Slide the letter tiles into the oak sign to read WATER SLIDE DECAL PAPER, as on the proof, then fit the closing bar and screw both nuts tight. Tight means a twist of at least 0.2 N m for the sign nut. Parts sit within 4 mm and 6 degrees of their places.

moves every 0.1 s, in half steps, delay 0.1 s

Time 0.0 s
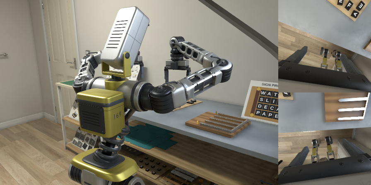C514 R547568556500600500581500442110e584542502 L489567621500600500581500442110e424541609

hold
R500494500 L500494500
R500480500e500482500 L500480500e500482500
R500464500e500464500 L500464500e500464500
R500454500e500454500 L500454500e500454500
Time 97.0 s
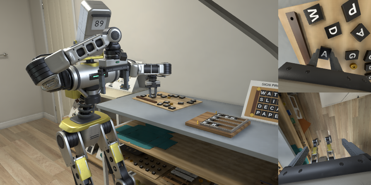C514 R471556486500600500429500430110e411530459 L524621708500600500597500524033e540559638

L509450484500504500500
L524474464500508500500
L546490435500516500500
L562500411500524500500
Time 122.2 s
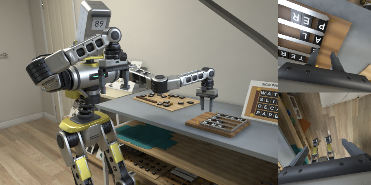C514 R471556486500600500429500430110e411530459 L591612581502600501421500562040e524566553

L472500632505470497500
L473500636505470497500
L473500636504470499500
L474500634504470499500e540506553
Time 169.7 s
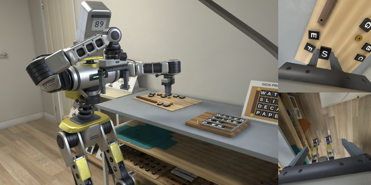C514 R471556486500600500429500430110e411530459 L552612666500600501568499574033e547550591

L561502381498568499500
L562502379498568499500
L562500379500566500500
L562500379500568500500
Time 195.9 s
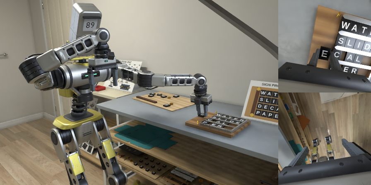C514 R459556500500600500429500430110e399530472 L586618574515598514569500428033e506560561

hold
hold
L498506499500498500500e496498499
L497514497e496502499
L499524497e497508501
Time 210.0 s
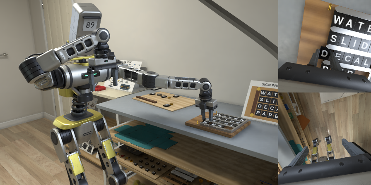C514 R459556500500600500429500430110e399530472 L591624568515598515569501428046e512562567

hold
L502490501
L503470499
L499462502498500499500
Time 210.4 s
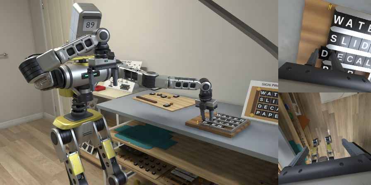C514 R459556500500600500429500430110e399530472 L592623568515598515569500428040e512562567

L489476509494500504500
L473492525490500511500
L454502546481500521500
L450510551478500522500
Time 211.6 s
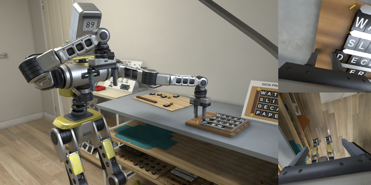C514 R459556500500600500429500430110e399530472 L583624576500600500569500428040e512559567

L513500485
L507500492
L503500497
hold
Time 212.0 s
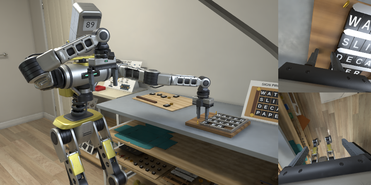C514 R459556500500600500429500430110e399530472 L586624573500600500569500428040e515560569

hold
L497498501500500500508
L494494504
L497468501
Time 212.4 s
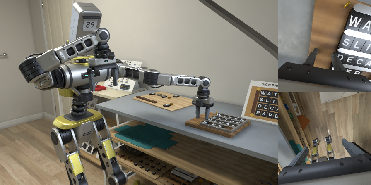C514 R459556500500600500429500430110e399530472 L585624574500600500569500428048e514559568

L499444502
L496442513500498500500
L491456529500496500500
L483476560503494499500e491480489
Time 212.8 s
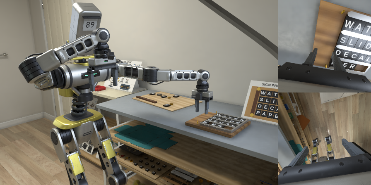C514 R459556500500600500429500430110e399530472 L585614576500600500570500429048e513555567

L474492593503490497500
L468500618503488497500
L465500629505486497500
L464500631505486497500
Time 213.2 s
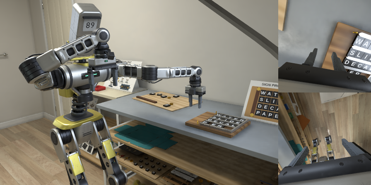C514 R459556500500600500429500430110e399530472 L578612600503600502576500435048e512553566

L464500631505486497500e526496525
L462500633505486497500
L462500631504486499500
L464500631505486497500
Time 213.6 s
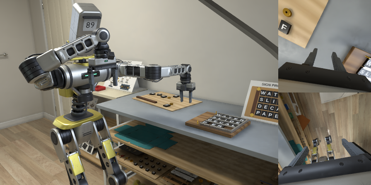C514 R459556500500600500429500430110e399530472 L571612625504600505582500442048e516553570

L464498631505486497500
L462498631505486497500
L462500631505486497500e541498574
L462500631505486497500
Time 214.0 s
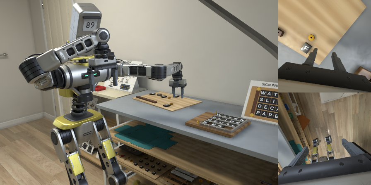C514 R459556500500600500429500430110e399530472 L562612657506599509588500452048e527554587

L462500631504486499500
L464498631506486500500
L464498631507486498500
L462498631505486497500
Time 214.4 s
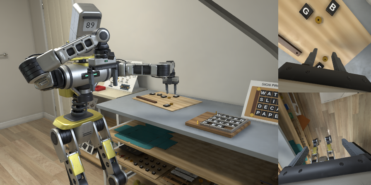C514 R459556500500600500429500430110e399530472 L554611685505599514592500462048e534555608

L462500631505486497500
L463500629505486497500
L463500629505486497500
L463504627507486498500
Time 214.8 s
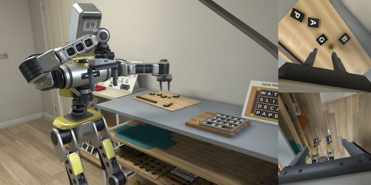C514 R459556500500600500429500430110e399530472 L546611713505598517596500472048e534556632

L466510617507488498500
L476530589504490499500
L484546558503494499500
L496544526503498499500
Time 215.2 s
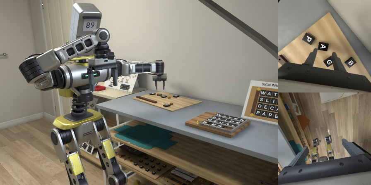C514 R459556500500600500429500430110e399530472 L540616732504598520598500478048e529557648

L500530506
L503514499
hold
hold
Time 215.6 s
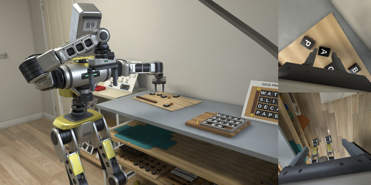C514 R459556500500600500429500430110e399530472 L540621734505598521598500479048e527558652

L501504498
L499510497
L498520499
L500528500
L500524500
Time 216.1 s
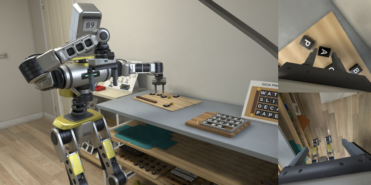C514 R459556500500600500429500430110e399530472 L540624734505598521598500479048e527559652

L500514500e498494506
hold
L500502500
hold
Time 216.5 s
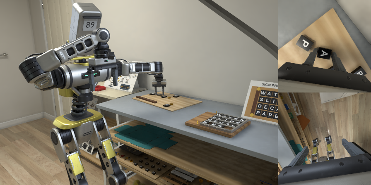C514 R459556500500600500429500430110e399530472 L540627734505598521598500479048e527558653

hold
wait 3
L499500502
hold
hold
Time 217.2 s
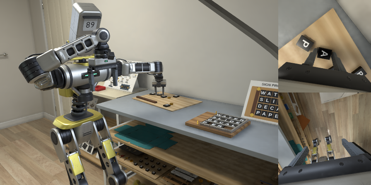C514 R459556500500600500429500430110e399530472 L540627734505598521598500479048e527558653

hold
L500500500500500500485
hold
hold
hold
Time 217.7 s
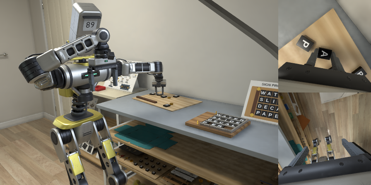C514 R459556500500600500429500430110e399530472 L540627734505598521598500479041e527558653

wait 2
L500492500
L500480500
L501460498
L500432500
L501430492500498500500
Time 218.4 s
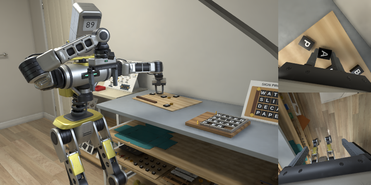C514 R459556500500600500429500430110e399530472 L540623734505598521598500479041e527557652

L504452480500496500500
L510476455500492500500
L519492420498488499500
L524498392500482500500
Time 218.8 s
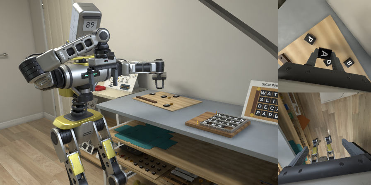C514 R459556500500600500429500430110e399530472 L541612729504598521598500482041e530556646

L525500378499480502500
L527502370499478502500
L527502370497478501500
L527500370499478502500
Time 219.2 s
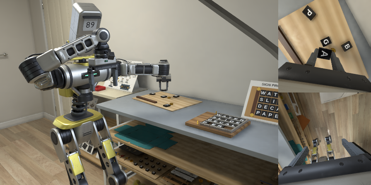C514 R459556500500600500429500430110e399530472 L546611704501598521600499496041e535557621

L527500370499478502500
L528502368500478500500e472498390
L527502370498478499500
L527500370498478499500
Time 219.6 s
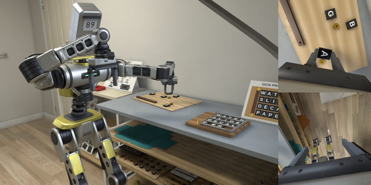C514 R459556500500600500429500430110e399530472 L552611676498598521599500512041e531558596

L529500371499478502500
L529502371499478502500
L529502371500478500500
L527500370498478499500
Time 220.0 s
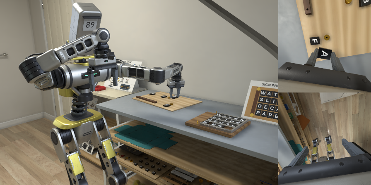C514 R459556500500600500429500430110e399530472 L559612644494598520595500530041e518559573

L527500370498478499500e457492450
L529500371500478500500e464490461
L529500371500478500500
L529500371498478499500
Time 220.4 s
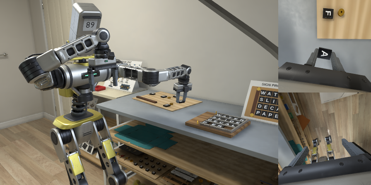C514 R459556500500600500429500430110e399530472 L565612616490598519589500545041e510558564

L527500370498478499500
L527500370498478499500
L530500369500478500500
L527506376500478500500e510494509
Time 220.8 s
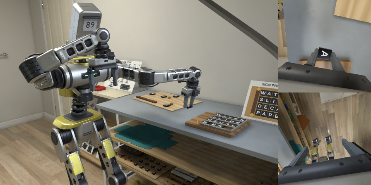C514 R459556500500600500429500430110e399530472 L571612588487598517581500559041e508557562

L526518387498480499500e521498519
L522528412497484497500e527504521
L513534447498490499500
L507528477
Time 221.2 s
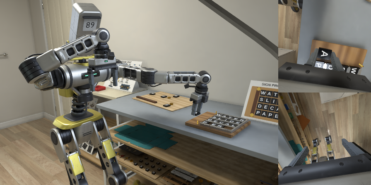C514 R459556500500600500429500430110e399530472 L575616566485598516573500569041e512558566

hold
hold
hold
hold
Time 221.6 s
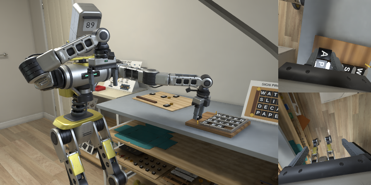C514 R459556500500600500429500430110e399530472 L576618565485598515572500569041e513559567

L498512499
L496522499
L498526499
L500522500
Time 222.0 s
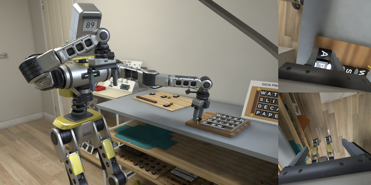C514 R459556500500600500429500430110e399530472 L576622565485598515572500569041e513561567

L500514500
L500506500
hold
hold
L500504500498500499514
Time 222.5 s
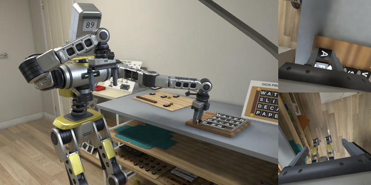C514 R459556500500600500429500430110e399530472 L576624565485598515572500569041e513562568

L500504500498500499506
L500502500500500500500
hold
L500492500
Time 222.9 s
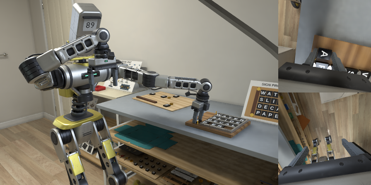C514 R459556500500600500429500430110e399530472 L576624565486598515572500569047e513562567

L500476500
L499454502
L498438506500502500500
L495444522499512497500
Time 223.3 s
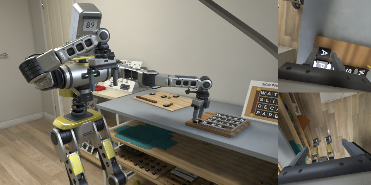C514 R459556500500600500429500430110e399530472 L576619565486598515572500569047e512560567

L488472549497524497500e467482473
L481494580493538496500e462494469
L474500607491550495500e463496471
L467502622489558494500
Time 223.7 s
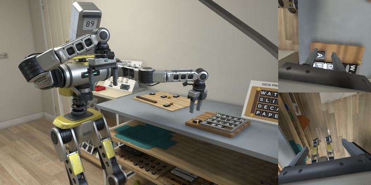C514 R459557500500600500429500430110e399531472 L573612578492599513585500552047e505556560

L466498626489562496500
L466498626490562497500
L466500626490562499500
L466500624487562500500
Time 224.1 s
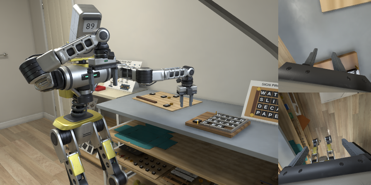C514 R459556500500600500429500430110e399531472 L565612605500600506599500510047e507554561

L464500625487562502500
L462500624489562503500
L462502624490562505500
L462500624489562507500e565492590
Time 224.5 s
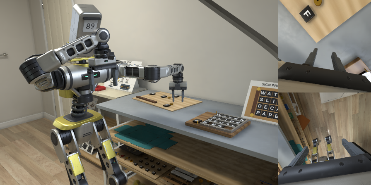C514 R459556500500600500429500430110e399531472 L558612628500600498596499471047e517553571

L462500624489562507500e562494602
L461500626491562508500e552500605
L460502626493562510500
L460498626493560510500
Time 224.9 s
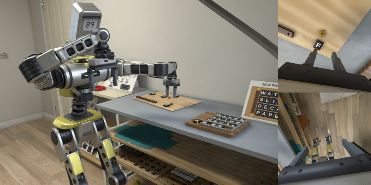C514 R459557500500600500429500430110e399530472 L549612658491599491569500427047e532553598

L459498628493560510500
L461500628494562511500
L461500628498562512500
L461500628500560513500
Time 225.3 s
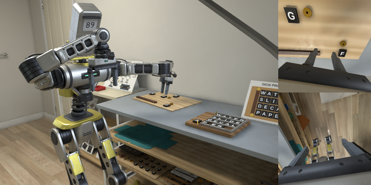C514 R459556500500600500429500430110e399530472 L541612683480598492536499407047e535555617

L460498630500560513500
L462498633500562513500
L462500633502562513500e473498596
L465502629505560512500e468498586
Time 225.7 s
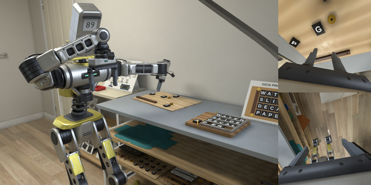C514 R459556500500600500429500430110e399530472 L532611714468595504485499401047e530557645

L468508624505558510500
L473522605506548508500
L483542572504534506500
L493548540504520501500
